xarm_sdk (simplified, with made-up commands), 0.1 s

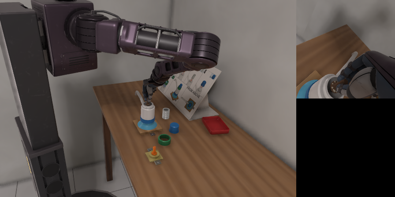R 351 -57 150, 0 0 -100, 12 99 0, 3, tips 13 32 104, 20 47 106, 6 47 105, -8 35 48, -18 34 44. Base. Camera -197 -795 637, 53 71 -47, 81 -58 3
arm.set_servo_cartesian([350.6, -56.9, 149.9, -179.9, 0.2, 172.9])
arm.set_gripper_position(29)
arm.move_thumb(13.2, 31.5, 104.2)
arm.move_index(19.9, 47.0, 105.5)
arm.move_middle(5.6, 46.7, 105.3)
arm.move_ring(-8.0, 34.6, 48.2)
arm.move_little(-17.8, 34.0, 44.0)
base.move(0.0, 0.0, 0.0)

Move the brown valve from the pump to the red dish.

arm.set_servo_cartesian([350.6, -57.1, 152.6, -180.0, 0.1, 171.9])
arm.set_gripper_position(0)
arm.move_thumb(14.2, 41.5, 100.2)
arm.move_index(18.9, 41.0, 102.5)
arm.move_middle(4.6, 40.7, 102.3)
arm.move_ring(-9.0, 35.5, 47.4)
arm.move_little(-17.6, 34.0, 44.0)
